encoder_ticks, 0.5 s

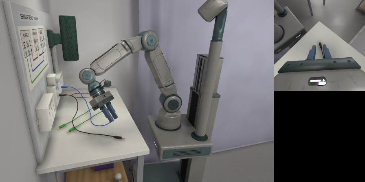R joints 2 20 21 104 23 82 -134, 405 201 102, -50 34 -79, 56 83 0, 25. Torso joints 360. Base. Camera 412 929 507, -15 -93 -35, -99 14 3
2070,2273,2288,3231,2305,2977,520,25,360,0,0,2048

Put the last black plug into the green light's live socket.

2028,2339,2295,3233,2275,2983,446,25,359,0,0,2048
